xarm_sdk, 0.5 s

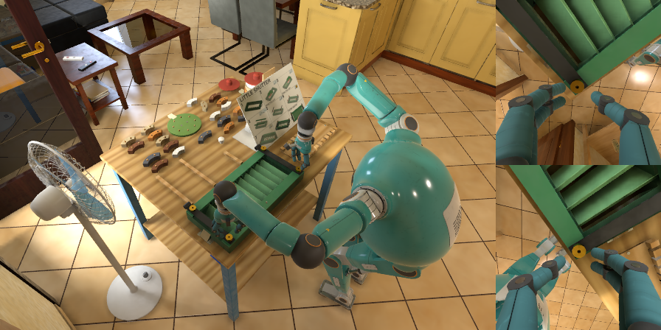R 395 68 117, 0 0 -100, 82 -57 0, 37, tips 0 -28 146, 12 27 147, -12 26 147. L 441 514 117, 0 0 -100, -74 -67 0, 37, tips 0 28 146, 12 -27 147, -12 -27 147. Base. Camera 45 954 1122, 39 -55 -74, -82 -58 0
right.set_servo_cartesian([394.8, 68.2, 117.4, -179.9, -0.1, 55.1])
right.set_gripper_position(251)
right.move_thumb(0.0, -28.0, 145.8)
right.move_index(11.5, 26.6, 146.7)
right.move_middle(-11.5, 26.1, 146.7)
left.set_servo_cartesian([441.1, 513.9, 116.6, 179.7, 0.0, -47.9])
left.set_gripper_position(251)
left.move_thumb(0.0, 27.6, 145.5)
left.move_index(11.5, -26.5, 146.6)
left.move_middle(-11.5, -26.9, 146.6)
base.move(0.0, 0.0, 0.0)

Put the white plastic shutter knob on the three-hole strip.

right.set_servo_cartesian([394.8, 68.2, 125.4, -180.0, 0.0, 55.1])
right.set_gripper_position(252)
right.move_thumb(0.0, -27.9, 145.9)
right.move_index(11.5, 26.3, 146.9)
right.move_middle(-11.5, 25.7, 146.0)
left.set_servo_cartesian([441.0, 513.9, 124.6, 179.6, 0.1, -47.9])
left.set_gripper_position(252)
left.move_thumb(0.0, 27.9, 145.7)
left.move_index(11.5, -26.7, 146.5)
left.move_middle(-11.5, -27.4, 146.3)
base.move(0.5, -0.1, 0.0)
